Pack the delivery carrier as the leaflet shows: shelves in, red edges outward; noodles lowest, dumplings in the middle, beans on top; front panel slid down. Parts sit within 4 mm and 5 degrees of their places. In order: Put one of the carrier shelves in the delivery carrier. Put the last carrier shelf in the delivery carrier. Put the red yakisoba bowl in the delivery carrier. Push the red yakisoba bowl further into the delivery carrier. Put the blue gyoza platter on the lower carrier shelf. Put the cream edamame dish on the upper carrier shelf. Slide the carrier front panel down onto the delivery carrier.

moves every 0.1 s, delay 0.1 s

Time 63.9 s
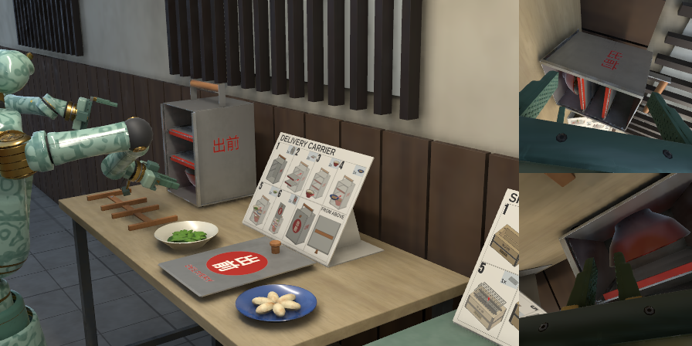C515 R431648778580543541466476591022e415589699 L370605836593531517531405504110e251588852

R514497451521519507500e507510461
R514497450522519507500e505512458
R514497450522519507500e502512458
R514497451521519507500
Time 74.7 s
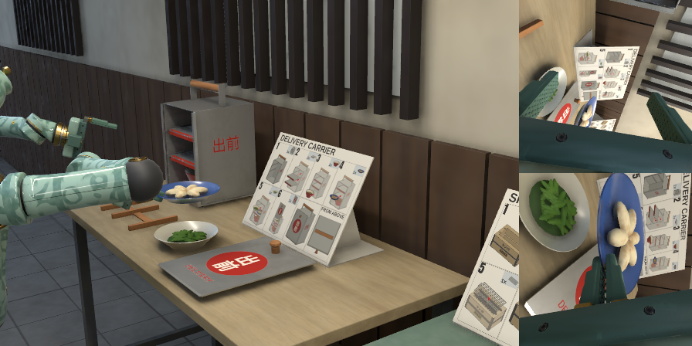C515 R435625671575547546539412527004e438589586 L390604736593531517531405504110e271588751

B509560499
B510563499
B510566499
B510567499
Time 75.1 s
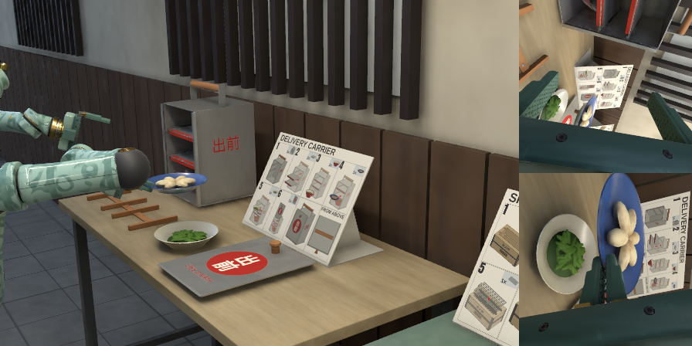C515 R424625695575547546539412527004e427589610 L379604760594531517531405504110e261588774

B511569499
B511569500
B510568500
B510566499
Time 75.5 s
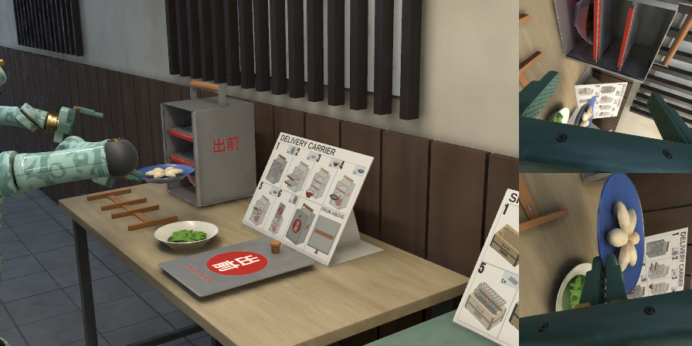C515 R412625722575547546539412527004e416589636 L368605788594531516531405504110e250588801

B510564499
B510561499
B509557500
B508553500
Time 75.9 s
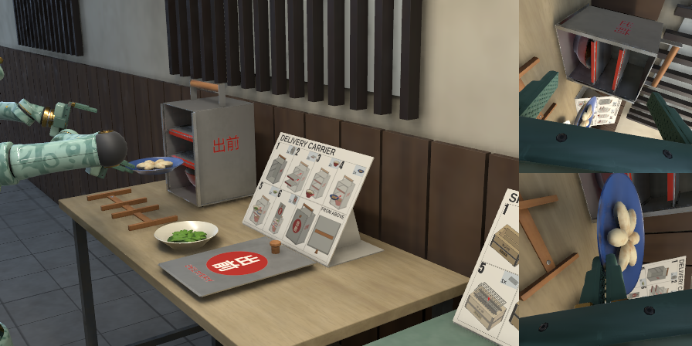C515 R402625746575547546539412527004e405589661 L357605812594531516531405504110e239588827

B507547500
B506541499
B506535499
B505528500
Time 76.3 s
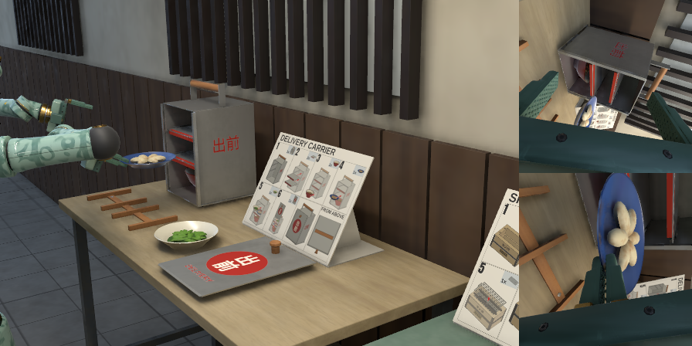C515 R394625764575547546539412527004e396589680 L349605830594531516531405504110e231588846

B503522500
B502514500
hold
hold
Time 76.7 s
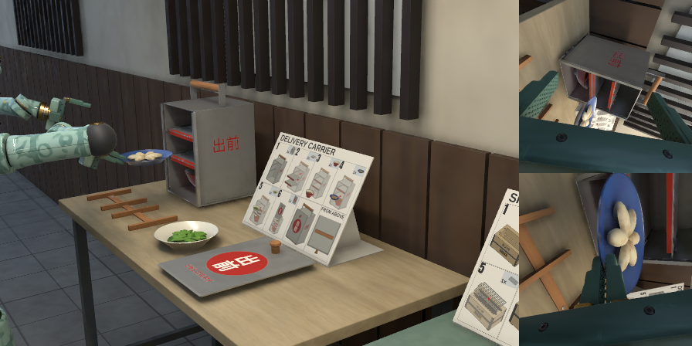C515 R391625772575547546539412527004e392589689 L346605838594531516531405504110e227588855

hold
hold
hold
hold
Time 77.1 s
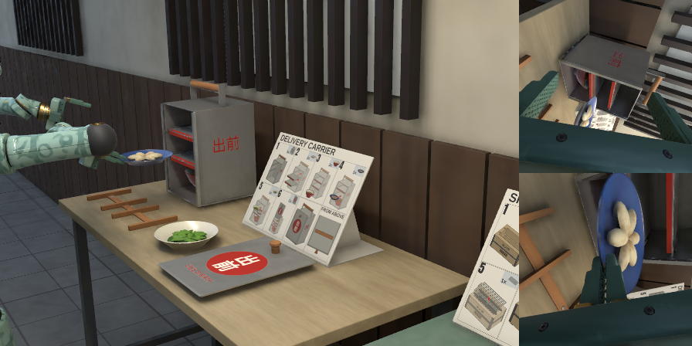C515 R391625772575547546539412527004e392589689 L346605837594531516531405504110e227588855

hold
R506498503
R513498507502500499500
R524499512
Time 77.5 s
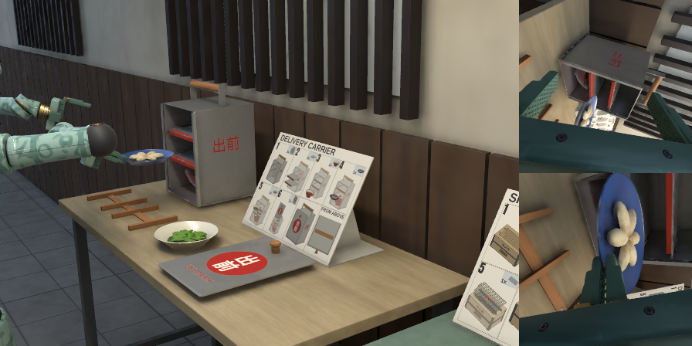C515 R393625773575547546539412527004e392589689 L346605837594531516531405504110e227588855

R532499517502499499500
R536499521
R537499522
R537500523
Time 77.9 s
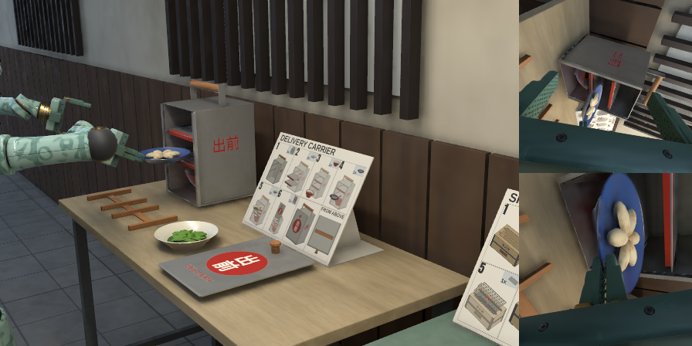C515 R407626780574548547540412526004e393591688 L347605837594531516531405504110e227588855

R537500523e498500512
R537499523
R537498522
R535500521
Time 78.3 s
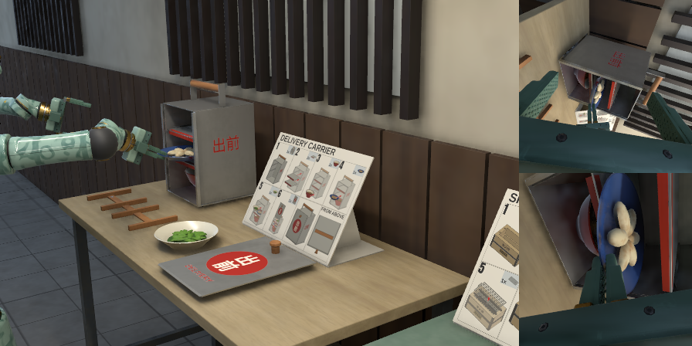C515 R423627790574548547540412526004e392592693 L347605837594531516531405504110e227588855

R532499520
R527499517
R522499514
R517500511
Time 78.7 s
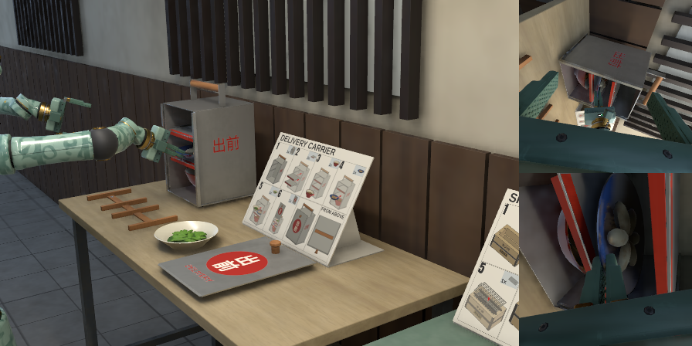C515 R436628799574548547540412526004e390594700 L347605837594531516531405504110e227588855

R513499509
R509499506
R505499503
R502500501
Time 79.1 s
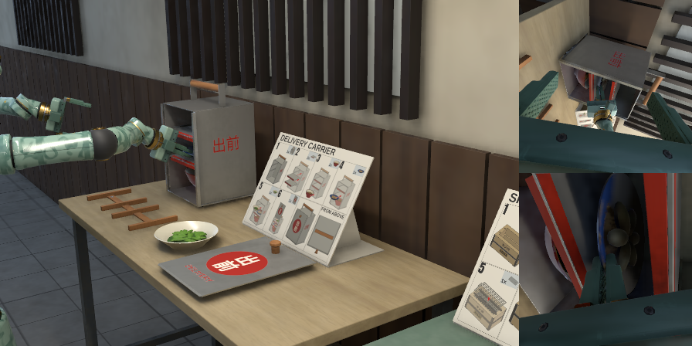C515 R442629802575547547540412526004e389595705 L347605837594531516531405504110e227588855

R500501500
hold
hold
R499499500
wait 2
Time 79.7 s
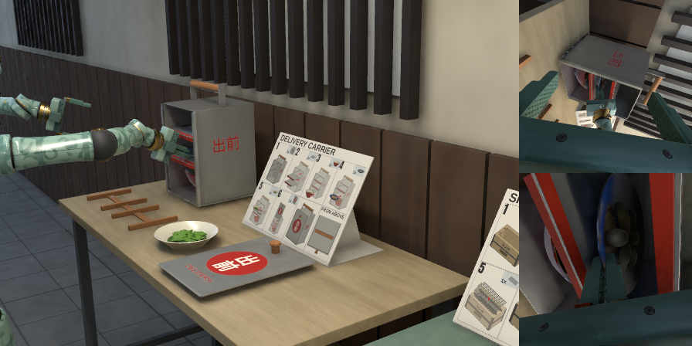C515 R442630802575547547539412526004e388596706 L346605837594531516531405504110e227588855

R500500500500500501510
R500500500500500501509
hold
hold
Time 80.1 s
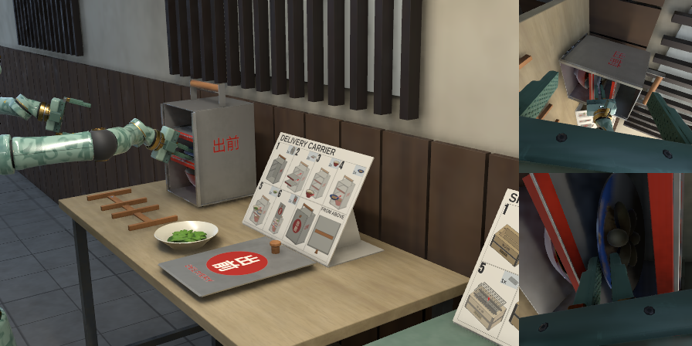C515 R442630802574548547540412526013e388596706 L346605837594531516531405504110e227588855

hold
hold
R497498497
R494496495500500499500
R490493493e503493492
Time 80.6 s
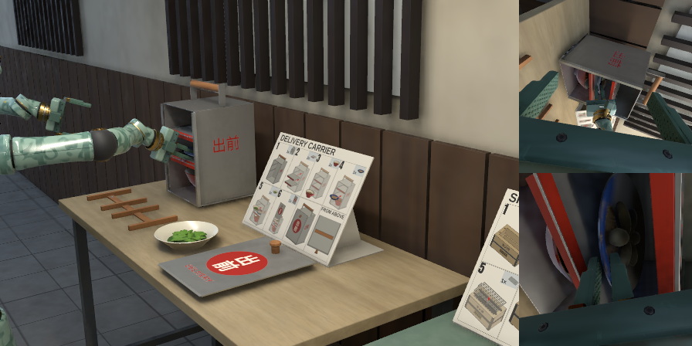C515 R441630802574547547540412526013e389596706 L346605837594531516531405504110e227588855

R485490490
R479489487
R475490482
R471491477500501500500
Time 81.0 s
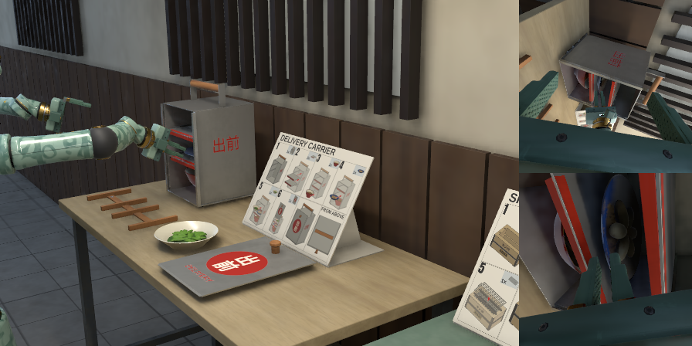C515 R434626797575547547539412526013e390593701 L346605837594531516531405504110e227588855

R470493472500502500511
R477497464499505501500e504493476
R485502456499507503500
R493506450499510504500
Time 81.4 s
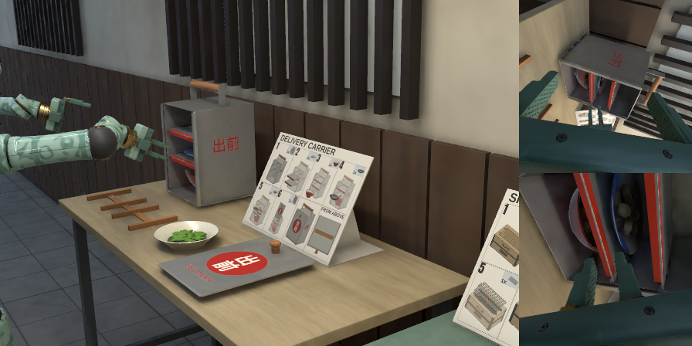C515 R423624784576547544541412524024e392591691 L346605837594531516531405504110e227588855

R498509446498511504500
R499509444498512504500
R499510442498513504500e499499465
R499511443499513504500e497499466
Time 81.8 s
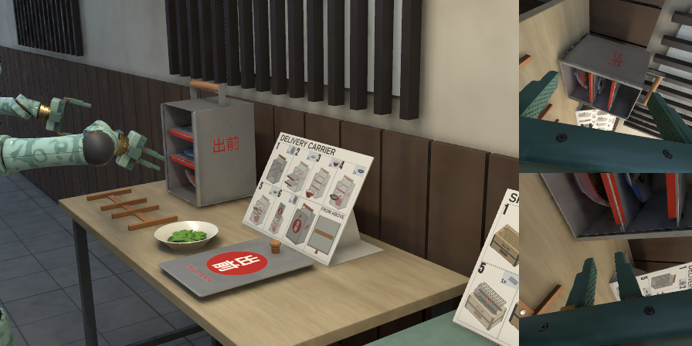C515 R421627761579552531549415518024e393591676 L346605837594531516531405504110e227588855

R499513444499512504500e495501466
R499517445498512504500
R500520446498513504500
R499523446498513504500
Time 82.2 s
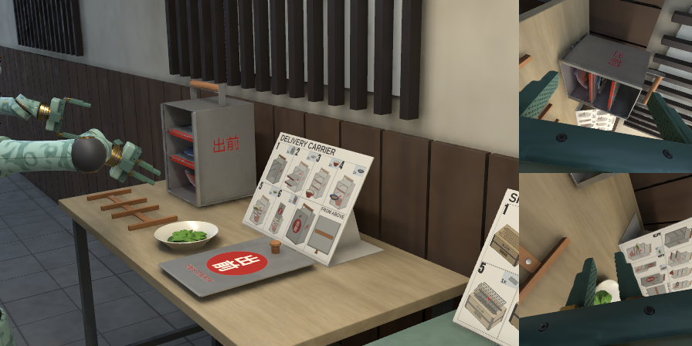C515 R421633738581557516556418510024e391592661 L346605837594531516531405504110e227588855

R499525447498512504500
R498526448498512504500
R498526448499512504500
R498524450499512504500
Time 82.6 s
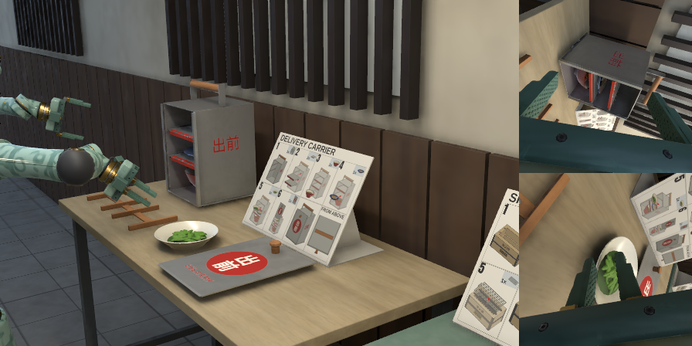C515 R420644716579562501562421502024e387596647 L346605837594531516531405504110e227588855

R498522454498511504500
R499517465499509503500
R499511477499506502500
R499505488
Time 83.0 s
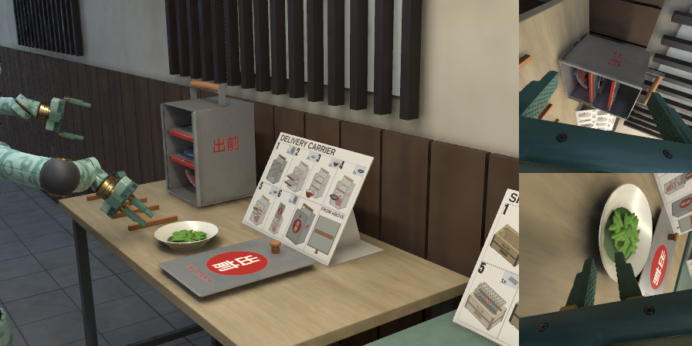C515 R419652699575565490565424494024e380599635 L346605837594531516531405504110e227588855

R499501496
hold
hold
hold
hold
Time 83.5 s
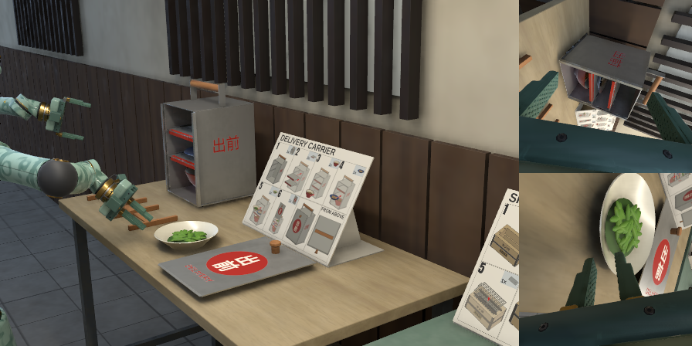C515 R419653697575566488565425494024e379599634 L346605837594531516531405504110e227588855

R504503499
R509507499
R513510499501500500500
R514512499
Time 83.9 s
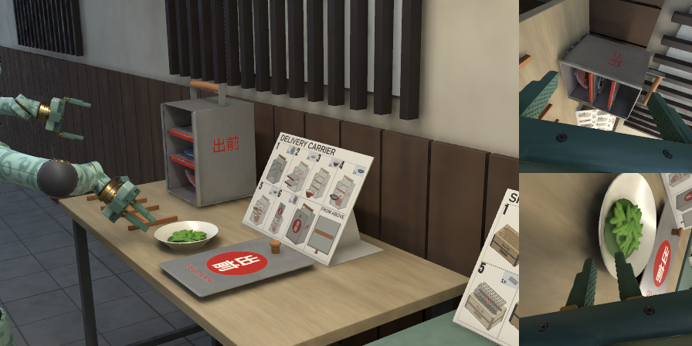C515 R422655697575566488565425493024e379600634 L346605837594531516531405504110e227588855

R513511498e501500501
R511509498e502498503
R508506499e501500501
R505504499
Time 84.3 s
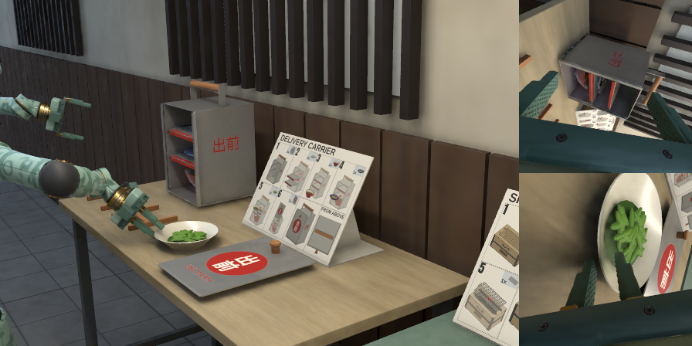C515 R427660696575566489565425493024e380600634 L346605837594531516531405504110e227588855

R503502499
hold
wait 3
R499500499500500500476
hold
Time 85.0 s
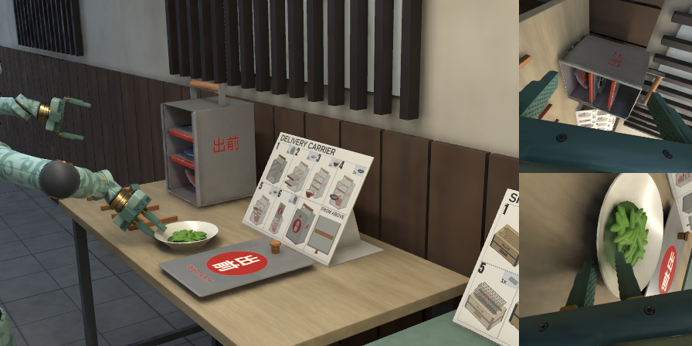C515 R428661696575566489565425493024e380601635 L346605837594531516531405504110e227588855

hold
R500499500
hold
hold
R500494500
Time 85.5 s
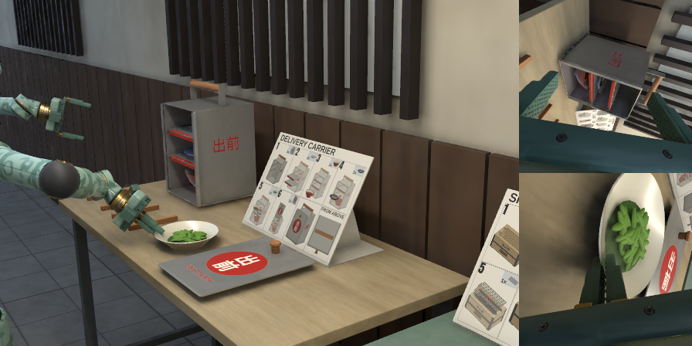C515 R428661696574566489566425493004e380601635 L346605837594531516531405504110e227588855

R499489501
R497481505500499498500
R494475512500497498500
R489470523500494498500
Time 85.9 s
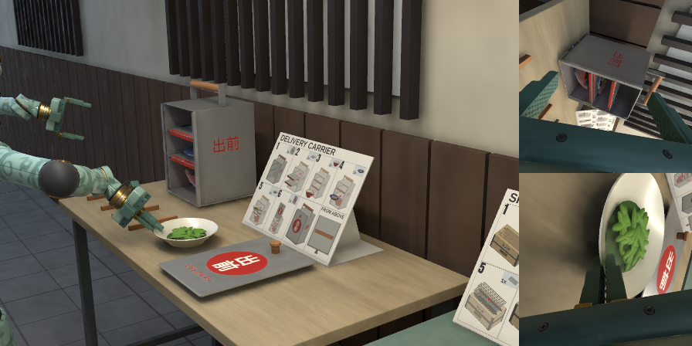C515 R427657697574567489566425493004e380600634 L347605837594531516531405504110e227588855

R484468532500491498500
R481467538500489499500
R480467540500489499500e513486523
R479467542500489498500e514483527
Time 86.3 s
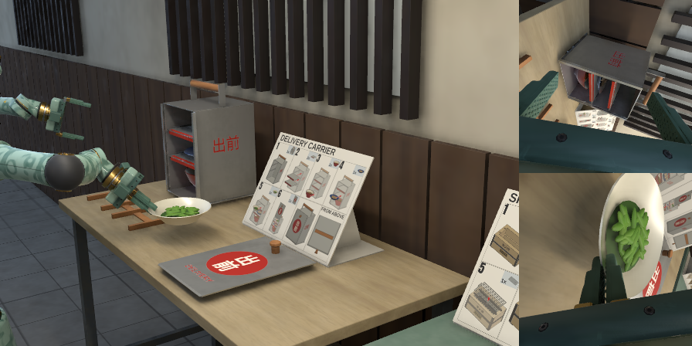C515 R422645709574567498567426501004e383596639 L347605837594531516531405504110e227588855

R478467542500488498500e513483529
R478467542500488498500e511481531
R479467541501489498500
R478466541501489498500
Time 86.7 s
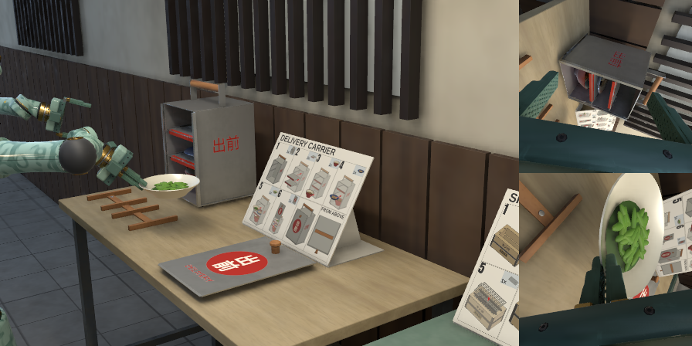C515 R413632727574567510566426512004e389589651 L347605837594531516531405504110e227588855

R478468541500489499500
R478468542500488499500
R478467541501488498500
R478467540501489498500
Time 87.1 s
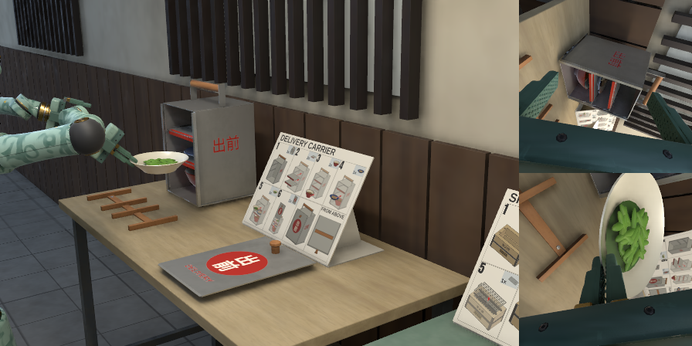C515 R404619745571567522563426523004e391580665 L347605837594531516531405504110e227587855

R478467540501489498500
R479469539501489498500
R480471536501490499500
R485477527501493499500
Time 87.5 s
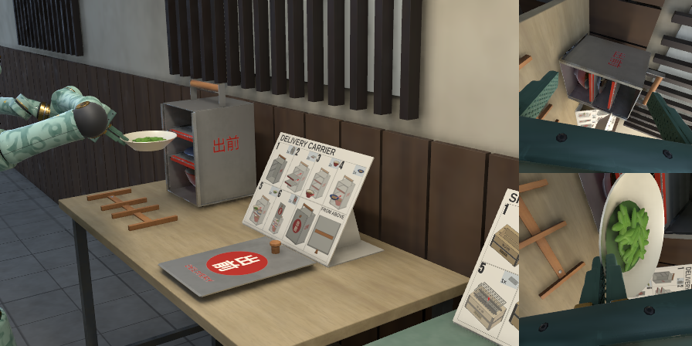C515 R395606762566567534558426533004e390572679 L347605837594531516531405504110e227587855

R490484517502495498500
R495491508
hold
R500498499
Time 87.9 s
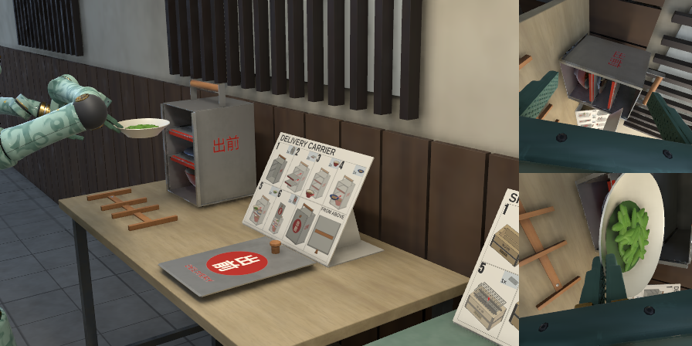C515 R390599771563566540555425537004e388569686 L347605837594531516531405504110e227587855

hold
R501498500
R506498503
R513498508501500498500
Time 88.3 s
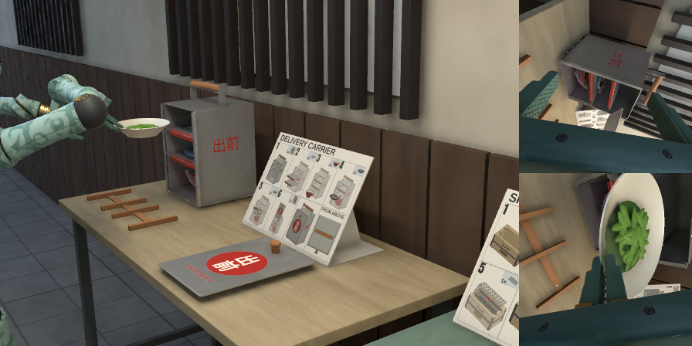C515 R391599771564566540555425537004e389569686 L346605837594531516531405504110e227587855

R523499514
R531499519500501498500
R536500521
R537500523
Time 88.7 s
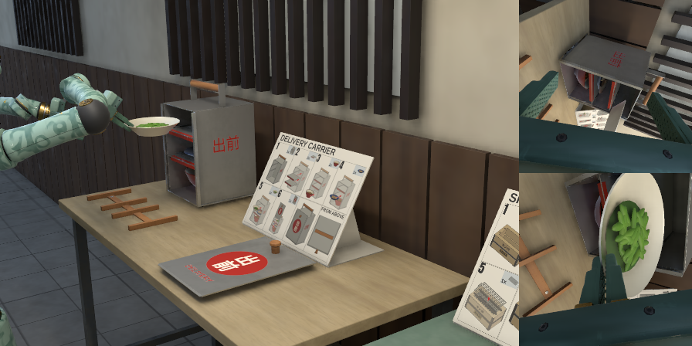C515 R400599776564566539555425537004e390573689 L346605837594531516531405504110e227587855

R537500523501500498500
R537500524
R537500523
R537499523
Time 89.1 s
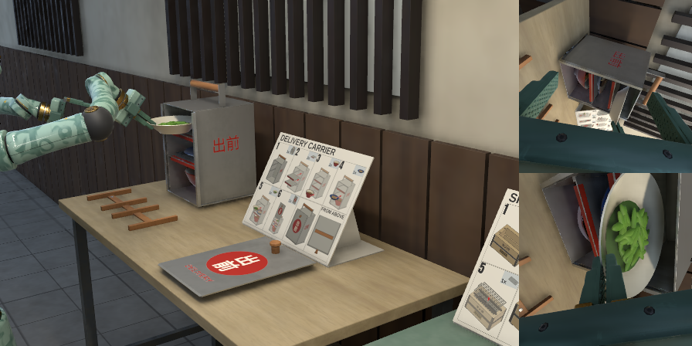C515 R416601787564566539555425538004e390579696 L347605837594531516531405504110e227587855

R535500522
R532500521
R527500518
R523499514
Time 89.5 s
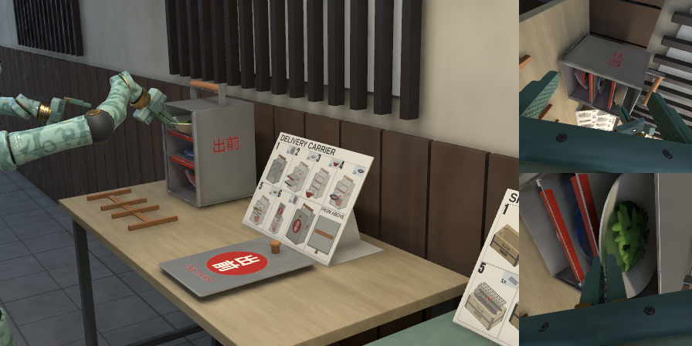C515 R432602796564566538555425538004e387583706 L347605837594531516531405504110e227587855

R518499511
R513499509
R508499506
R504500504
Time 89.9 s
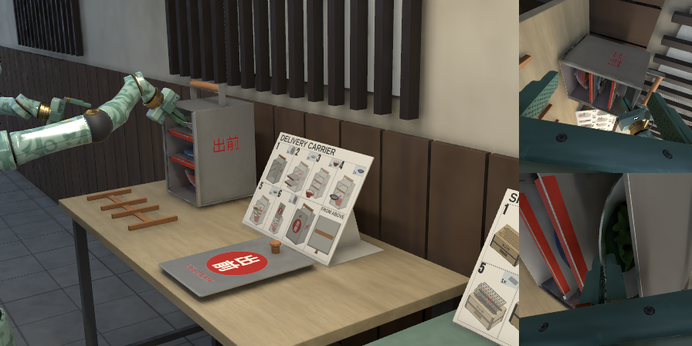C515 R440603801564566538555425537004e384584713 L347605837594531516531405504110e227587855

R502500502
R500500501
R499500500
hold
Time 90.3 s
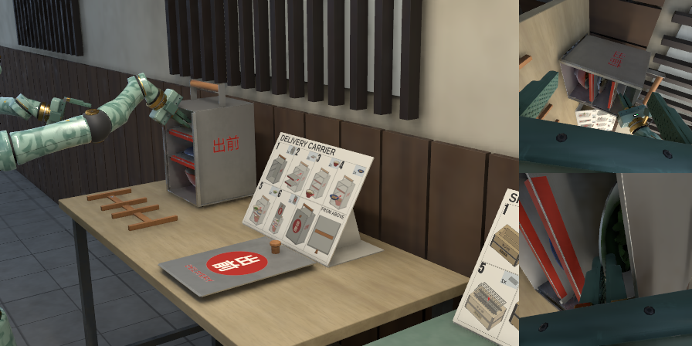C515 R442604802564566538555425537004e383584715 L347605837594531516531405504110e227587855

hold
R500500500500500500510
R500500500500500500509
hold
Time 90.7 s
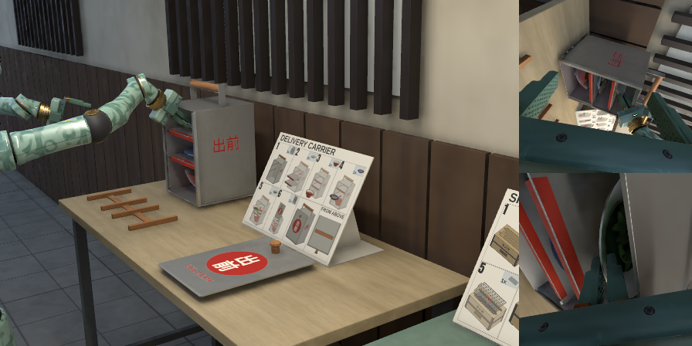C515 R442604802565566539554425537014e383584715 L346605837594531516531405504110e227587855

hold
R499499499
hold
hold
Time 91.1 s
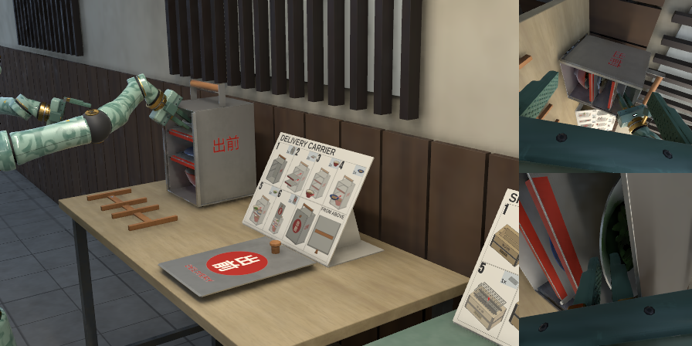C515 R442604802565566539554425537013e383584715 L346605837594531516531405504110e227587855

hold
R498497498
R495494496
R490490494
R486487491
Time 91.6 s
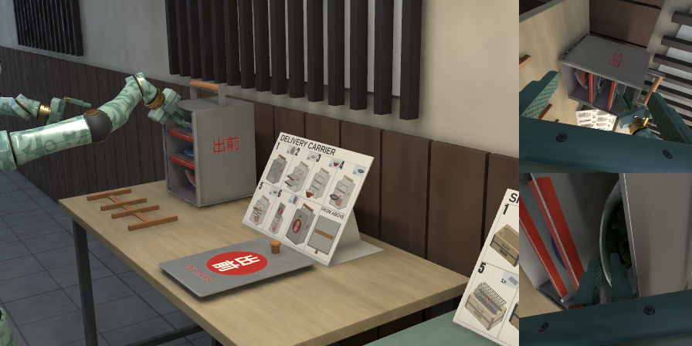C515 R440603802565566539554425537013e384584714 L346605837594531516531405504110e227587855

R480486487
R475487483
R473490478499500501500e508491477
R476495473498500503539e508492474
